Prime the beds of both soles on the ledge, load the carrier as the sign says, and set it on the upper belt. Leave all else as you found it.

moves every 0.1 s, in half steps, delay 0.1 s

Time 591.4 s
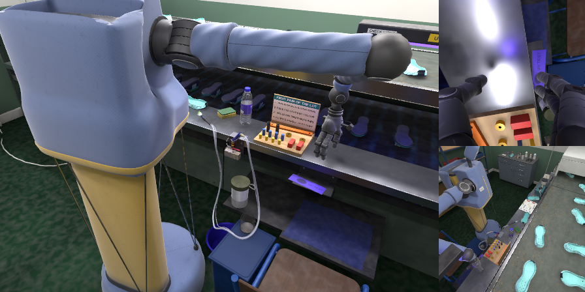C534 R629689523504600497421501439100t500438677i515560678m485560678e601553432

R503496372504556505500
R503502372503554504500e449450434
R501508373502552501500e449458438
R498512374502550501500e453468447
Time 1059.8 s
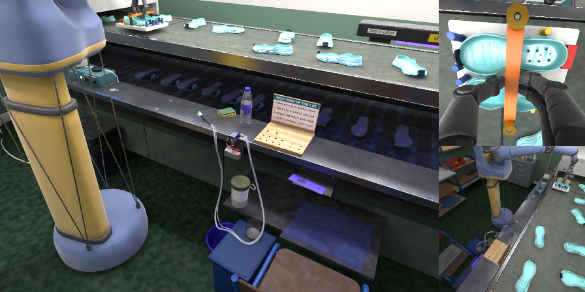C534 R368595819500600499416500555019t500479676i515520678m485520678e389489710

R499508493e481532506
R499498493e479524505
Re478516504
hold
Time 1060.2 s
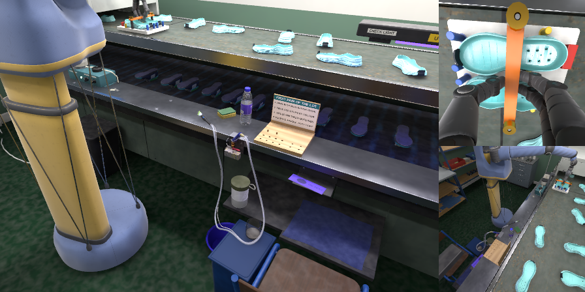C534 R368600820500600500416500555018t500479676i515520678m485520678e389492711

hold
hold
hold
R498490495
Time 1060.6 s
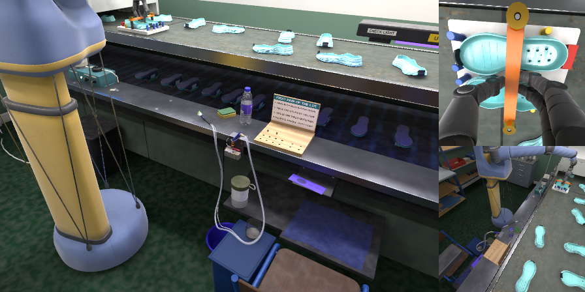C534 R368600820500600500416500555019t500479676i515520678m485520678e390492711

R498494495500498500500
R499498493
R499498493
R499496493
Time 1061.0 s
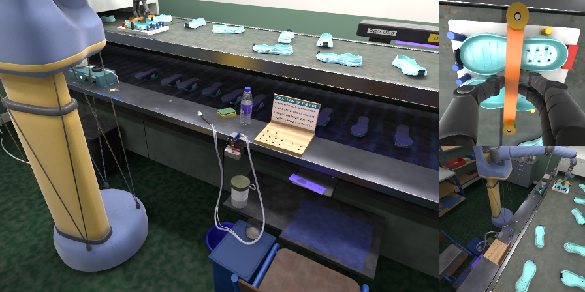C534 R368602820500600500416500554018t500479676i515519678m485520678e389493711

R499496493
R499500493
R498486495
hold
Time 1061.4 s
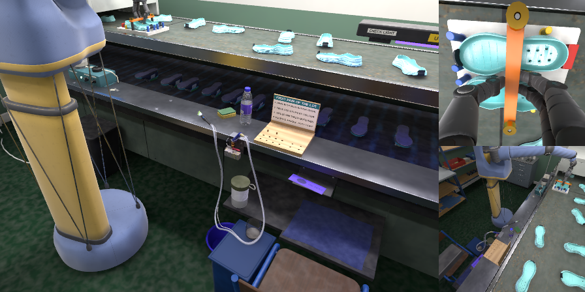C534 R369602820500600500416500554018t500479676i515519678m485520678e389494711

hold
hold
hold
hold
